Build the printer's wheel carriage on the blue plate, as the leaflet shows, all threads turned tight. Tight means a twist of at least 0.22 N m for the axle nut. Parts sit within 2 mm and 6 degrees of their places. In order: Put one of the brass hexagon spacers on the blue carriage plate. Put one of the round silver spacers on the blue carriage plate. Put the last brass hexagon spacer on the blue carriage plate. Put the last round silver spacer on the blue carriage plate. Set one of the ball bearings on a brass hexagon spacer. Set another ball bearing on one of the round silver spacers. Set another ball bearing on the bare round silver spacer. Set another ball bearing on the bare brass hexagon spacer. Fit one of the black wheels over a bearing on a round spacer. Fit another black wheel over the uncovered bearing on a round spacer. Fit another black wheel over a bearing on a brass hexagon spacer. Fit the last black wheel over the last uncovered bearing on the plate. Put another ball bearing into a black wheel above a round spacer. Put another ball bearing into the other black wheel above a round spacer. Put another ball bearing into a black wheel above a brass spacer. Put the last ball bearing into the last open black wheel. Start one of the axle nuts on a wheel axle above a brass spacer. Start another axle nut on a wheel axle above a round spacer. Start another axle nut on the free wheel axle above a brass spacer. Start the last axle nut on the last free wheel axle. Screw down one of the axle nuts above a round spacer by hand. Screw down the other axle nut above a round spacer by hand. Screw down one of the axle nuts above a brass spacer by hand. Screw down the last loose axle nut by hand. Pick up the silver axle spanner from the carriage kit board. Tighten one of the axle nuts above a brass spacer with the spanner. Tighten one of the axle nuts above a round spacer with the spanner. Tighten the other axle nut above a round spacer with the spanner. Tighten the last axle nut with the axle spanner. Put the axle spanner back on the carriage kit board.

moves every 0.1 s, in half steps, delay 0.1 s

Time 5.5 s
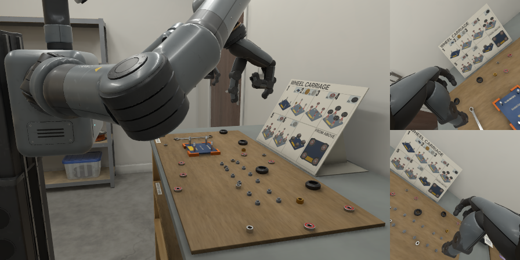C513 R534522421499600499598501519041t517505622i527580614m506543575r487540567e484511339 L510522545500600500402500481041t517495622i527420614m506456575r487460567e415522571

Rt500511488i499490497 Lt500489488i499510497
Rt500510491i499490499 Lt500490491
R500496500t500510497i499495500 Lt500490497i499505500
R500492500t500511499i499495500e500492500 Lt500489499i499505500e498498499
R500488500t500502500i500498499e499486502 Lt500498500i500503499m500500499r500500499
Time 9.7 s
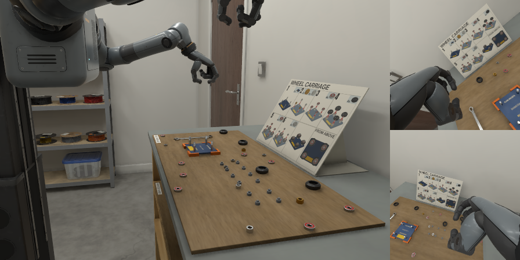C513 R523481434472587541596525512010t517528608i526564609m506544575r487540566e481471337 L510522545500600500402500481010t517472608i526435609m506456575r487460567e402498567

R466466543554528556500e486502488
R470454540558532565500e484504487
R480442534560538575500e482504486
R496432525559540581500e481502485
R512426515559542590500e482502486
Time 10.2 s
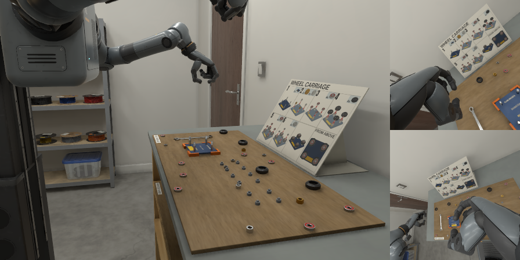C513 R515465447458523588564576511010t517528608i526564609m506544575r487540566e476471333 L510522545500600500402500481010t517472608i526435609m506456575r487460567e402498567

R530424503560546600500e481504485
R551426489558548608500e481502485
R570432474557548614500e476498485
R587446460559546620500e478500486
R596460451561544623500e477506488
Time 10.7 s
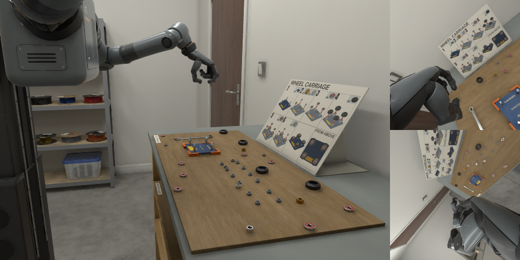C513 R533444443517457589483587546010t517528608i526564609m506544575r487540566e470471329 L510522545500600500402500481010t517472608i526435609m506456575r487460567e402497567

R598474448566542628500e483508489
R589490452568536629500e484510492
R572508461569532630500e489518494
R555532473568528631500e491520495
R538554484568524631500e493522496
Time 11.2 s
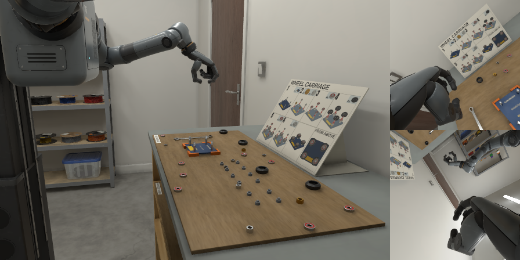C513 R556443431583478551448504586010t517528608i526564609m506544575r487540566e467473327 L510522545500600500402500481010t517472608i526435609m506456575r487460567e402497567

R521578495563520633500
R500600504557518632500
R481612510550518628500
R464616513541520624500e492524498
R451618510530520613500e493522501
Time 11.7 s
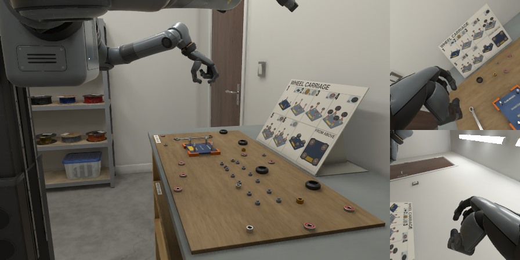C513 R557471431568560543516431571010t517528608i526564609m506544575r487540566e465478326 L510522545500600500402500481010t517472608i526435609m506456575r487460567e402498567

R450616501515520596500e493520501
R457612484495518577500e490516497
R468604467482514556500e490516497
R479596450472510540500e488516496
R486588441465504527500e488516496
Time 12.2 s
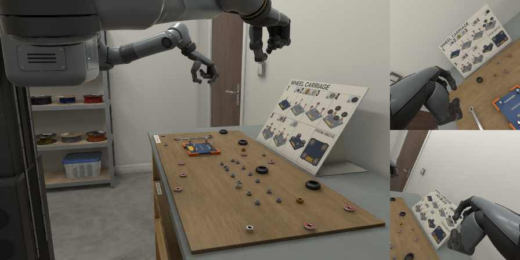C513 R543505425515593532571467562010t517528608i526564609m506544575r487540566e462485326 L510522545500600500402500481010t517472608i526435609m506456575r487460567e402498567

R491576436466500518500e491514500
R492564439467496514500e493516501
R491554445471494512500e492510498
R492542455477494508500e494508499
R493530467481496506500e496508500
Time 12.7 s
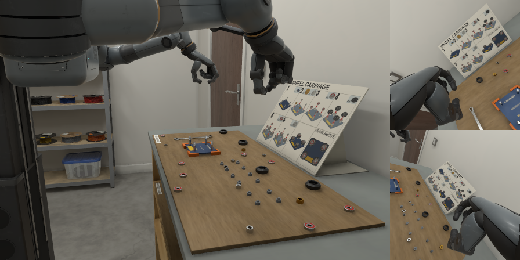C513 R540521410503600508572493569010t517528608i526564609m506544575r487540566e460488325 L510522545500600500402500481010t517472608i526435609m506456575r487460567e402498567

R493520478488498505500e499506502
R497508489494498503500
R500502496
hold
hold
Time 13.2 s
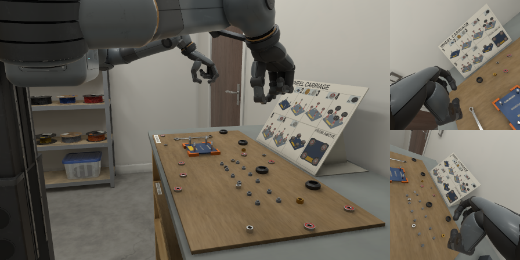C513 R539524405500600500570500571010t517528608i526564609m506544575r487540566e459489325 L510522545500600500402500481010t517472608i526435609m506456575r487460567e402498567

R494518490500502500500 L511516488500516500500
R490540476500504500500 L524532476500530500500
R485562465500508500500 L535548464500536500500
R480574456500510500500 L540556458500538500500
R479586450500514500500 L544560455500538500500
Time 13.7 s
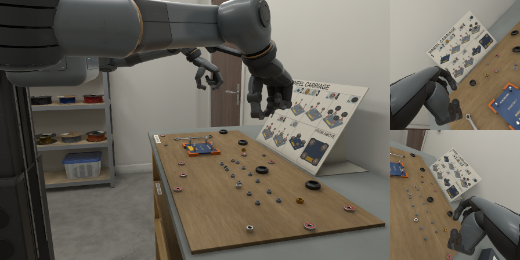C513 R536536398499600500574500567010t517528608i526564609m506544575r487540566e451490322 L517532538500600501400500506010t517472608i526435609m506456575r487460567e408500566

R478588448500516500500 L544560455499538497500
R476590447498516499500 L545562454499538497500
R476590447498516499500 L544562455498538499500
R478590448500516500500 L544560455500538500500
R479588450500516500500 L545562454500538500500
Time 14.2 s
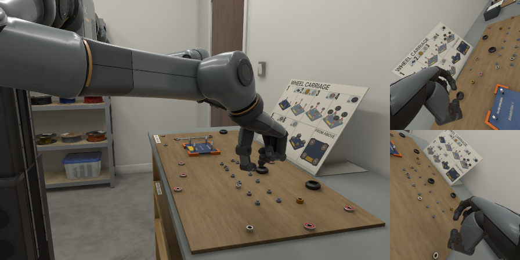C513 R530558385500600500582500557010t517528608i526564609m506544575r487540566e439495321 L528547527500600500407500538010t517472608i526435609m506456575r487460567e419506562

R480580456500514500500 L545562454498538499500
R482570461500512500500 L544560455499538497500
R489552474498508499500 L543560457501538498500
R493536487498506499500 L542562459501538498500
R497518496 L538560462500538500500
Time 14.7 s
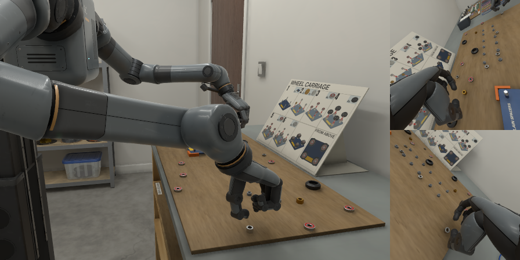C513 R526576376500600500588500548010t517528608i526564609m506544575r487540566e430503323 L541563515500600500427500568010t517472608i526435609m506456575r487460567e436511554

L534556466500538500500
L524546476501536498500
R500500500 L512534486501534498500
L505516496501522498500
hold
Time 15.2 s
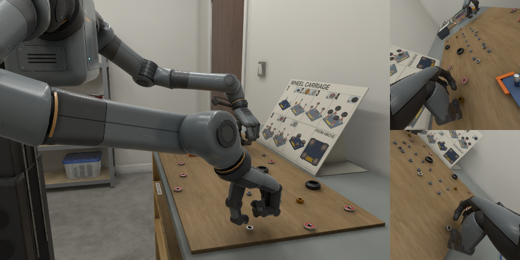C513 R526578375500600500588500547010t517528608i526564609m506544575r487540566e429504324 L548576509500600500454500589010t517472608i526435609m506456575r487460567e452512542

hold
hold
hold
L499512502
L501522503498500499500
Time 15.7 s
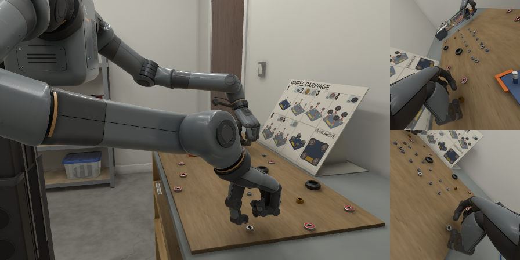C513 R526578375500600500588500547010t517528608i526564609m506544575r487540566e429504324 L548576509501600501454500589010t517472608i526435609m506456575r487460567e452512542

L500524500
L500520500t500497500i500502500
L500516500t500495500i499505500
L500510500
L500504500i499505500
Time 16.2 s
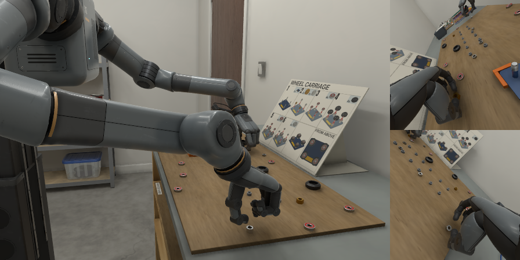C513 R526578375500600500588500547010t517528608i526564609m506544575r487540566e429504324 L548582509501600500454501589004t517468608i525439609m506456575r487460567e453514540

Li499505500
Lt500504500i500501500
Lt501501499i500501499m500500499r500500499
Lt501497498i500502498m500500497r500500497
Lt501493497i500506497
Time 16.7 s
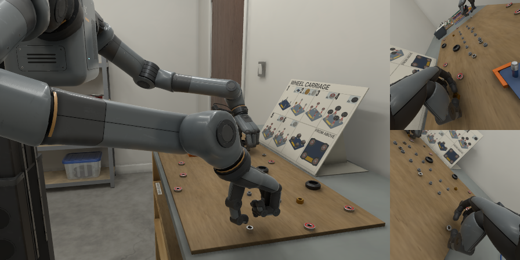C513 R526578375500600500588500547010t517528608i526564609m506544575r487540566e429504324 L548582509501600500454501589004t517470608i525441608m506456575r487460566e453514540

Lm500500497r500500497
Lm500500497r500500497
L500498500i500506498m500500497r500500497
L500490500m500500497r500500497
L498476499m500500497r500500497
